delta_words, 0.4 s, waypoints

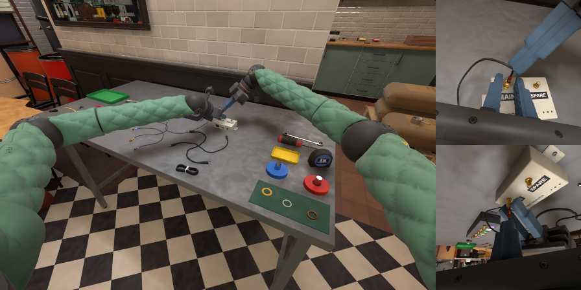R 34 377 825, -67 74 -2, 20 15 -97, 0. L 20 418 819, 54 58 61, 75 0 -66, 18. Camera 465, 0 59 81, 100 0 0

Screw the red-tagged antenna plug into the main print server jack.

R right 0 L right 4 ccw 35
